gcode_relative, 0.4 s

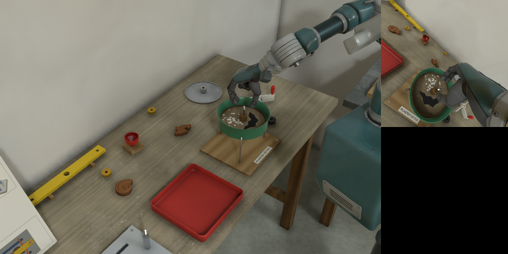R 456 11 184, 1 -1 -100, 92 40 1, 35, tips 15 22 125, 23 72 125, 7 72 125, -10 40 66, -21 39 60. Base. Camera -253 721 935, 62 -44 -65, -60 -80 -2

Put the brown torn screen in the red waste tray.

G91 G1 X0.0 Y-0.2 Z-3.6 A0.0 B0.0 C0.0 S35.4
